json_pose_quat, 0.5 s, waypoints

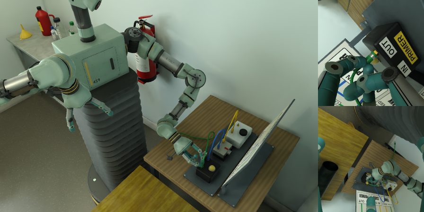R 337 -187 1278, -15 22 -96, -20 95 25, 142, tips 0 -82 147, 71 41 147, -71 41 147. L 584 166 884, 90 14 -42, -44 7 -90, 21, tips 0 -29 102, 7 -12 146, -8 -10 147. Base. Camera 1003 -361 1890, -58 43 -69, 63 78 -4
{"right": {"position": [0.337, -0.187, 1.278], "rotation": [0.063, 0.109, -0.985, -0.120], "gripper": 0.142, "thumb": [0.000, -0.082, 0.147], "index": [0.071, 0.041, 0.147], "middle": [-0.071, 0.041, 0.147]}, "left": {"position": [0.584, 0.166, 0.884], "rotation": [0.432, -0.601, 0.592, -0.319], "gripper": 0.021, "thumb": [0.000, -0.029, 0.102], "index": [0.007, -0.012, 0.146], "middle": [-0.008, -0.010, 0.147]}, "base": [0.000, 0.000, 0.000]}

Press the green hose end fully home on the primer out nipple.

{"right": {"position": [0.338, -0.187, 1.277], "rotation": [0.063, 0.106, -0.986, -0.114]}, "left": {"position": [0.591, 0.168, 0.892], "rotation": [0.421, -0.606, 0.598, -0.312], "gripper": 0.019, "index": [-0.010, 0.005, 0.133], "middle": [0.011, 0.005, 0.133]}}
